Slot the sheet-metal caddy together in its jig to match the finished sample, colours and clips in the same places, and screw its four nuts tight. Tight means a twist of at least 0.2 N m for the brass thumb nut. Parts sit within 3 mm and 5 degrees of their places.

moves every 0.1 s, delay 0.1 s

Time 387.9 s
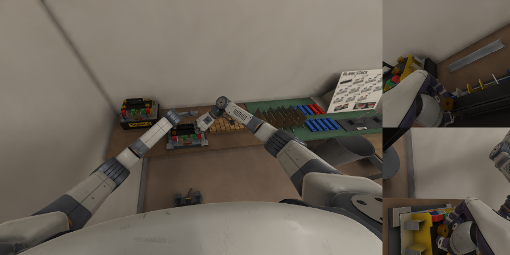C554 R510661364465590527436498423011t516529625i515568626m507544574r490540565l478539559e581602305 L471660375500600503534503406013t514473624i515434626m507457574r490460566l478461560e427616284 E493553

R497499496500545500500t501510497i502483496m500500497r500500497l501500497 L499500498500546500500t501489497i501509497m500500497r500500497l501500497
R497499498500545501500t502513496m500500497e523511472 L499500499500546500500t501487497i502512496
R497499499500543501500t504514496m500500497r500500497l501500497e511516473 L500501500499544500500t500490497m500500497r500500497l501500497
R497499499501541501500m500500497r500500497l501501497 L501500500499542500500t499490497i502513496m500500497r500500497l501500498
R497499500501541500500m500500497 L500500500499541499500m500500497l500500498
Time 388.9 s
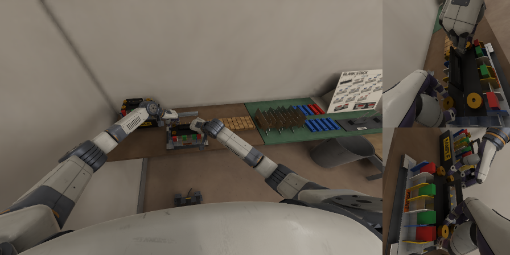C554 R509661364522590537417497556010t513529624i516564626m507544566r490541558l479540553e579624279 L470661375501600501410502457010t517471624i515436625m507456566r490460559l479460553e412600294 E493553

R503499498500469499500t500498500i500502500m500500502r500500502 L501500499500469500500t499502500i500498500m500500502e485514482
R504499498500459500500t500497500i500504500 L501500498500460500500e488519478
R504500499500459500500t499496500i500504500 L501500499500459500500
R505501501500460500500 L500500501501459500500
R504501502499460500500t500498500i500502500l501500501e509474525 L500500501501460500500
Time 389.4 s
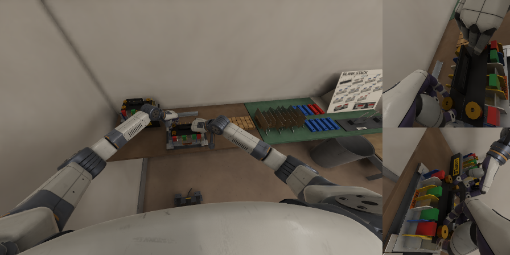C553 R509661364505590544401498516015t514525625i516568626m507544568r490540560l478540554e591614288 L470661375501600501436501423013t516473624i515433625m507456567r490460560l478460554e408605289 E493553

R504500503499459500500t501500500m500500503r500500502l501499502e495484523 L500500501501459500500i500501499
R503500502499456500500m500500504r500499503l500499504 L501499501501456500500
R503500502499453500500t501506500i499494500m499500506r500500506l500500505 L501500500500453500500t499496500i500504500m499500507r500500506l501501505
R501500503499452501500t501506500 L501500500500452500500t499499501i500502501
R500499502499466501500t501506500i500496500l500500502 L500500500500467501500t499499500i500499500r500499505
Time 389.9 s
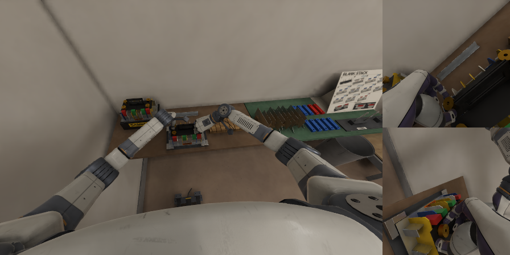C553 R510661365475590535417499444016t514525625i515569626m507544572r490540563l479539558e588604300 L470661375500600502508502400013t516473624i515433625m507457569r490461561l478461555e420615284 E493553

R499499500499501500500t500505500i500499499 L500501500500502501500t501495498i501504498m500499500r500499500l500499500
R498500497500531499500t500504499i501491498 L500500500499532501500t501490497i501509497m500500497r500500497l500500498
R497500496500545500500t500508497i501485496m500500497r500500497l500500498 L499499499500545501500t501488497i501510498r500500497l501500497e460487500
R496499497500546501500t502512496i503482495l501500497 L499499499500547500500i501509498m500500497r500500497l501499497
R496499499500543501500i502485496m500500497r500500497e515514473 L498500500500545500500t497490497i502510497m500500497r500500497l501499497
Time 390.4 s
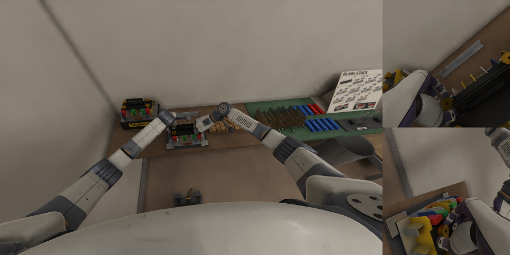C553 R510661364478590537412498452010t514530624i515566626m506544574r490540566l478539559e590605299 L471661375499600502498502400010t518471624i515435625m506456572r490460563l479461557e418614284 E493553

R496499501501542501500m500500497r500500497l501501497e503520474 L498500501500543499500t495491498i502512497m500500497
R496499501501542500500t506513497m500500497r500500497e491526474 L498500501499542499500m500500497r500500497l500500498
R497498502501542500500t508513497i501488497m500500497r500500497l501500498e479530474 L499500501499541499500t493490497m500500497l500500498
R497499505501543500500t506514496m500500497r500500497l500500498 L500500501500543499500
R499499507502543500500 L500500501500543499500t494492497m500500497r500499498l500499498
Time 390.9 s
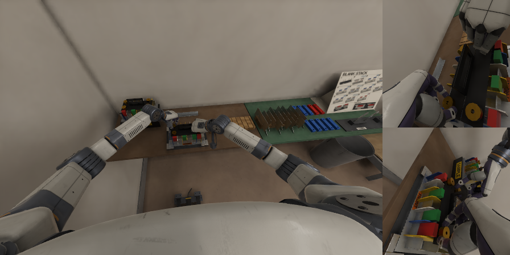C553 R509662363509591541403498526008t514529624i516562625m506544569r490540561l479540555e589616286 L470661375501600501429501429009t519469624i515434625m506456567r490460559l479460553e409603290 E493553

R501499506501533500500t502509497i500494498 L500500501500533499500t496495499i501508498m500500499r500499499l500499499
R504499505501504499500t499501500i499500500m500500501r500500501l500500501 L501500501500503500500t499499500i500502500m500500501r500500501l500500501
R507500504501474498500t498495501i499503500 L500500502500473500500t501502500i500498500
R508500503501461499500t498494501i499506501 L500500502500461500500t500504500i500496500
R508501503500459500500t497491500i500508500m500500501r500500501l501500501 L500500502500459500500t500504500i500497500
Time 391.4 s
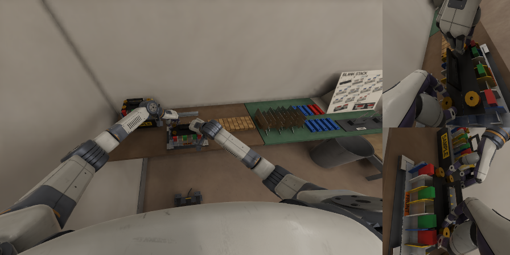C553 R508661364519590539412498548007t518531624i517562625m506544568r491540560l479540554e583622281 L471661375501600501414502449011t518470624i515432626m506456566r491460559l479460553e411601293 E493553

R506501503500460500500t497493500i499508500m500499503r500500502l500500502e527465529 L502500501500459500500t500503500i500498500e499516486
R505501502499460500500t500496500i499506500m500500505e514471526 L501500500500459499500t499504500m500500504r500500502l500501502
R504500501499459500500i499502500r500500502e500480524 L501499500501459499500t498503500
R503499502499456500500t501501500m500500502r500500502l500500502e487486524 L500499500501456500500m500500502l501501502
R502499501499458501500m500500502 L501500500501456501500t498502501m500500502r500500502l501501502
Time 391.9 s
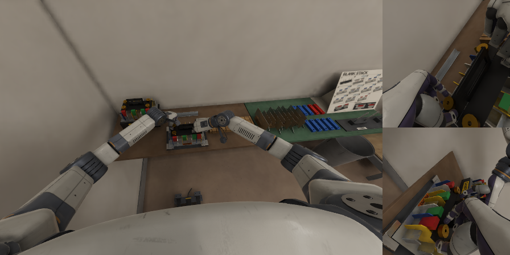C554 R510661364490590542402499479020t514522624i516572625m506543572r491540562l478540556e594606294 L470661375501600502471502404018t518475624i515429625m506456569r491460561l478461555e411609286 E493553

R500498501499474502500r499500502l500500502 L501500501500465501500m500500502l501501502
R499499501499490501500r499500502 L501500500500476501500t499501500r499500502l500500502
Rl500500501 L501500499500488501500m500500502r499500502
R499499499500499500500r500500502 Lm500500502r500500502l500500501
R500500499r500500501 Lm500500502r500500502l500500502
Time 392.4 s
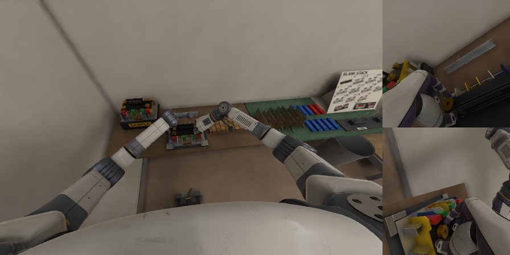C554 R510661364473590534418497443019t515523624i515572625m506543574r490540565l478540559e588604300 L470661375499600503524503403020t516477624i515429625m506457572r490460563l479461558e423614285 E493553

Rl501499501 Lm500500502r500500502
hold
L499500500
R500500501t500505500i500495500 L499500500t499496500i500505500
L499500500499500499500
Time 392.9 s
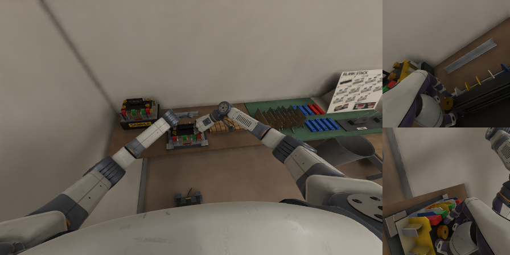C554 R510661364473590534418497442019t515523624i515572625m506543574r490540566l479539560e588604300 L470661375499600503524503403020t516477624i515429625m507457574r490460566l479461560e423614285 E493553

Ri500495500 Lt500496500i500506500
Rt500504500i500495500 L500500500500500500500t500496500i500506500
Rt500499500i500495500 Lt500496500i500506500
Rt500506498i500494498 Lt501500500i500503499
Rt501518494i502483494m500500497r500500498l500500498 Lt501489497i502514496m500500498r500500499l500499499
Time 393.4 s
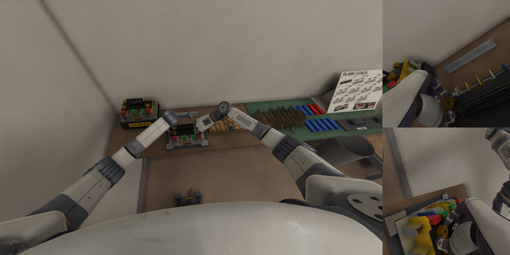C554 R510661364473590534418497442012t515527625i515566626m506543574r490540566l479539560e588604301 L470661375499600502524502403012t515472624i515434626m507457574r490460566l479461560e423614285 E493553

Rt503529490i505474489r500500497l501500497 Lt502477492i504525490m500500497r500500497l501500497
R500500500t503530489i505472488m500500497 L500500500t503471488i506531486m500500497
Rm500500497r500500497l501501497 Lm500500497r500500497l501499497
R499500499500502500500m500500497r500500497 L500500500500502500500t504471489i506530487m500500497r500500497l501499497
R498500501501509500500t505528489m500500497l500500498 L500499500500508500500m500500497
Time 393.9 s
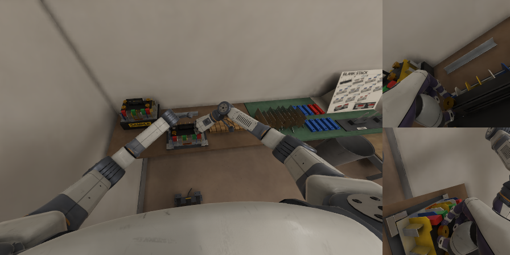C553 R510661364473590534418497442008t514530624i518563625m506544570r490540562l479539556e588604301 L470661375499600502524502403009t514470624i515436625m507456570r490460562l479461556e423614285 E493553

R497499501501516500500m500500497r500500497l500500498 L499499500500515500500m500500497r500500497l500500498
R497499501500519500500 L499500500500519500500
R497499502500519501500t507529488m500500497r500501497l500501498 L500500500500519499500i506531486m500500497r500499497l500500498
R497499503501520501500 L500500501500519499500
R497499503501519501500t509529488i501477490m500501497r500501498l500501498 L500500501500518500500t499472489m500500497l500499498
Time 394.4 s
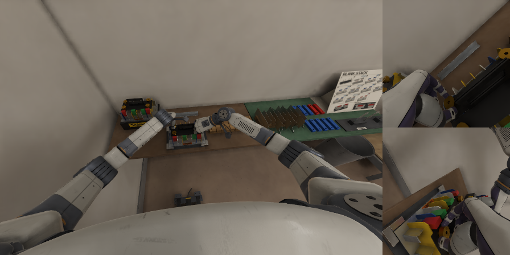C553 R510662364484590540406498467007t512530624i518561624m506544565r490540558l479540553e592606297 L470661375500600502496502400008t519469624i515436625m507456566r490460558l479460553e417613285 E493553

R498498504501512501500 L501500501500511500500
Rt510530487r500501499l500501499 L501500501500504499500t495473489m500499498r499499499
Rt508530487i490481490m500501499l500501499
Rt509530487i490480490r500501499 Lt494472488r500499499l500499499
hold
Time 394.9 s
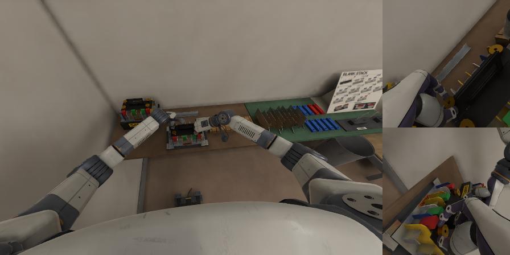C553 R510662364489590542402497481005t513531624i525557623m506545563r490541557l478542551e594606294 L470661375500600502483502401009t520470624i515437625m507455563r490459557l478459551e413611285 E493553

R500500502500500500500t512530487i497479490r499501499
Lt495473489r500498499
R499499504t509526488i500480491r500502500
Rt495514494i501478490r500501500
hold
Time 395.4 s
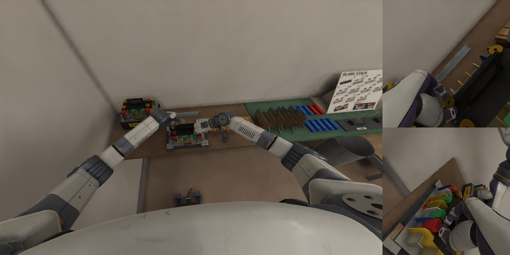C553 R510662362489591540402497480000t523548618i518554622m506545562r490543556l478542551e595607294 L470661375501600502483503401009t519470624i515437625m507455563r490457555l478458551e414611285 E493553

hold
Rt496513494i503478489 Lt494472488i506532485
Rt496510495i502480490m500500501 L501500500500503500500
Rt494498500i500493497m500500502r500498502l500499501 L501500501500510500500
Rt493480504i498511502m500499505r500499504l501498505 L501500501500516500500t493473488
Rt493472504i497520503m500498510r500498508l501498508 L500500501500519500500
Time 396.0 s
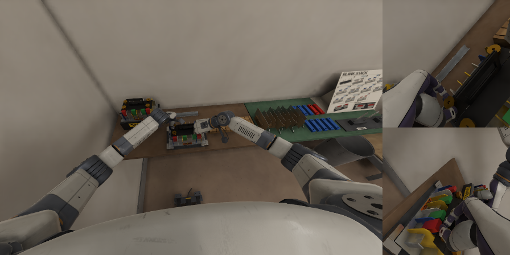C553 R509662362489591540402497480000t523548619i518554623m506545563r490542556l478542551e594607294 L470661375501600502478503402009t519469624i515436625m507455563r490457555l478458550e413610285 E493553

Rt492471504i497521503r500499505 L500500501500519500500
Rt489472505r500500502 L500500501499519500500
Rt491482502i499504500m500500502r500500502 L501500501499516500500
Rt498498501i499500500l500500501 L500500500500509500500t491472488
Rt501505501i500498500m500500501r500500502
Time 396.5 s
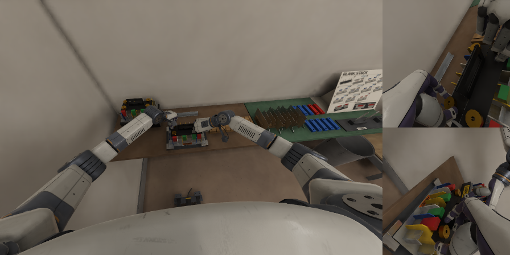C554 R510662364489590541402497481028t514516623i515575626m506543573r490541563l479540559e594606294 L470661375501600501449502414009t520470624i515437625m507455563r490457555l478458550e408606287 E493553

Rr500500502
Rt501504500 L500500500t489472488
Rt501500500i500501500
hold
hold
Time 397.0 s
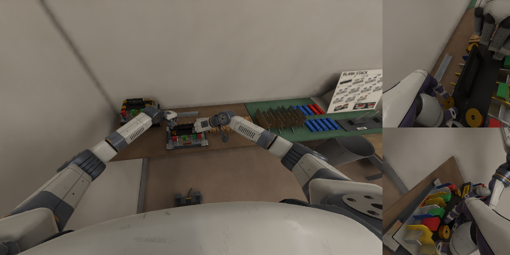C553 R510662364489590541402497481023t515520624i515575626m506543574r490541566l478539560e594606294 L470661375501600502448502415009t520470624i515437625m507455563r490457555l478458550e408606288 E493553

hold
hold
Lt488472488i506532485
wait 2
R500499501501496500500
R499498503502486499500 Lt487472488
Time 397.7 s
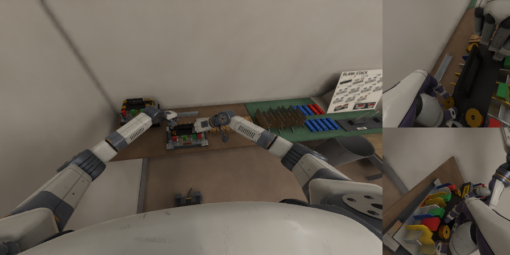C553 R510662364489590541402497480024t515520624i515575626m506543574r490541566l478539560e594606294 L470661375501600502448502415009t519470624i515437625m507455563r490457555l478458550e408606288 E493553

R499497505502476499500
R500498504501472500500
R501499502500475501500
R500500501500486500500
R500500500
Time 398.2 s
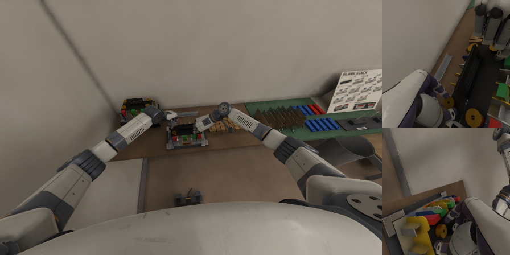C554 R509661365473589536417498444024t515520624i515575626m506543574r490541566l478539560e589604300 L470661375501600502448502415010t518471624i515437625m507455563r490457555l478458550e408606288 E493553

hold
hold
R501501500499500500500
R502501499498500500500t500504500i500492500
R501501499
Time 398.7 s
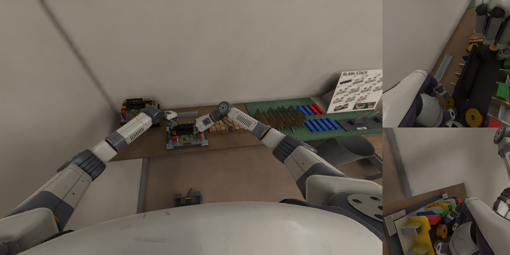C553 R510661365473590535418498443024t515520624i515575626m506543574r490541566l478539560e588604301 L470661375501600502448502415010t517471624i515437625m507455563r490457555l478458550e408606288 E493553

Rt500504500i500492500
Rt500503500i501492500
R500500500t500503500i501492500
Rt500503500i500497499
Rt500504500i500498499
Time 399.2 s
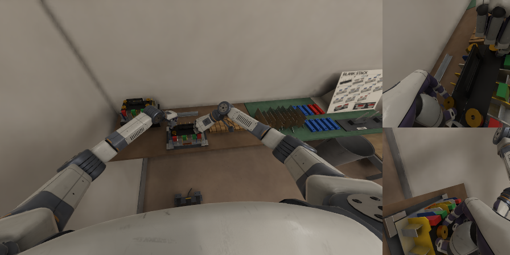C553 R510661364473590534418497443013t515525624i515565627m506543574r490541566l478539560e588604301 L470661375501600502448502415010t517471624i515437625m507455563r490457555l478458550e408606288 E493553

hold
Rt499500500i501495499
Rt500510497i502483495m500500499r500500498l501500499
Rt502521493i505472490m500500497r500500497l501500497
Rt503529489i506466485
Rm500500497r500500497
Rt503529489i500468485m500500497r500500497l500500498
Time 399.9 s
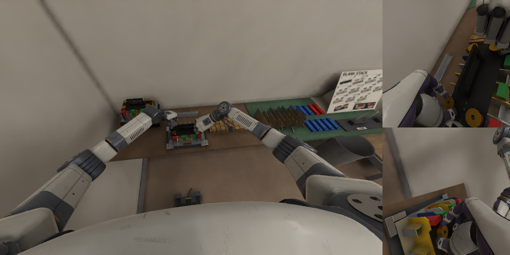C553 R510661364473590534418497443008t516529624i521561626m506543572r490540564l479540557e588604301 L470661375501600502448502415010t517471624i515437625m507455563r490457555l478458550e408606288 E493553

R500499502501501500500m500500497l500500498
R499499502501506500500t505529489m500500497r500500497l500500498
R499499503500511500500t506529488i505469485m500500497l501501498
R498499503500514500500m500500497r500501497l501501498
R498499503501514501500
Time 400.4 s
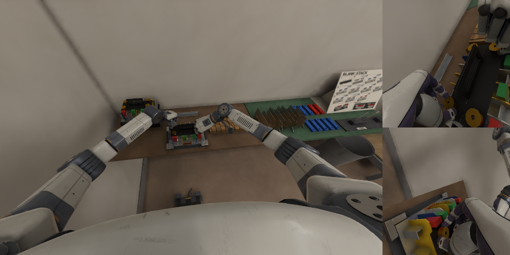C553 R510661364476590536414497449008t514529624i517561626m506544567r490540560l479540554e590605299 L470661375501600502448502415010t517471624i515437625m507455563r490457555l478458550e408606288 E493553

R499499504502510501500t507529488m500500497r500501498l500500498
hold
hold
R500501501500500500500i505471486m500501499r499501499l500501499
hold
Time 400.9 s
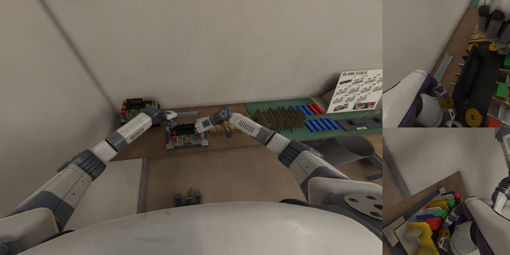C553 R510662363480590539408497460007t514529624i516560626m507544564r490541557l479540552e592606297 L470661375501600502448502415010t517470624i515436625m507455563r490457555l478458550e408606288 E493553

hold
hold
R500500500500500500500t509529488r500501499
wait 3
Rt507528489i504473487
Rt504514496i502486495
Rt500499500i499500500
Rt500498500i499502500
Rt500496500i499504500
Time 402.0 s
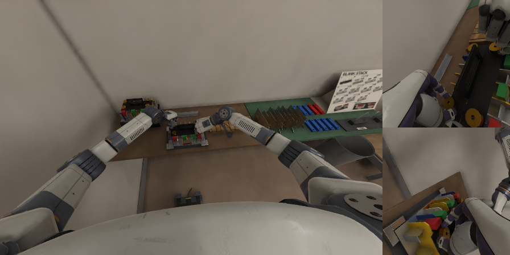C553 R510661363480590538409497459009t515529624i517561626m507545563r490543556l478542551e592605296 L470661375501600502448502415010t517471624i515437625m507455563r490457555l478458550e408606288 E493553

Rt501492500i500510499m500500502r500499502l500499501
Ri500511499m500500504r500499504l500499503
Rt500497501i499507500m500500506r500497505l501497504
Ri499502500m500500506r500499506l501499505
Ri499499500m500500506r500500504
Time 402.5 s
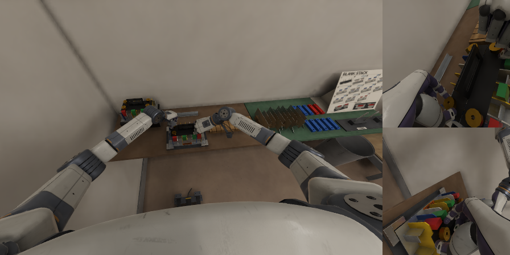C553 R510662363480590538409497460022t515521624i516573625m507544567r490541560l478540554e592605296 L470661375501600502448502415010t517471624i515437625m507455563r490457555l478458550e408606288 E493553

Rt500501500m500499505r500500504l500500502
R499499503r500500502l500500502
R498498506500501500500r500500502
R498498506501502500500r500500501l500500502
hold
